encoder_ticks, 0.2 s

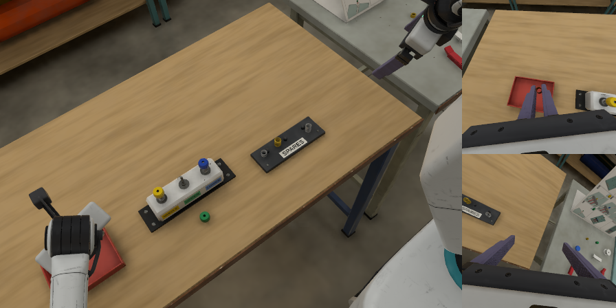R joints 69 70 -40 119 -107 106 22, 465 -388 202, 44 -15 -88, 20 -94 26, 128. L joints 88 67 -81 97 -112 75 47, 586 421 115, 49 13 -86, 26 -97 0, 15. Torso joints 330. Base. Camera 126 289 860, 47 -27 -84, -61 -79 -9
2837,2848,1594,3404,827,3259,2300,128,3046,2808,1123,3151,772,2900,2580,15,330,0,0,2048

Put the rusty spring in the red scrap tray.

2838,2848,1594,3404,826,3260,2300,128,3033,2816,1069,3140,744,2849,2627,0,330,0,0,2048
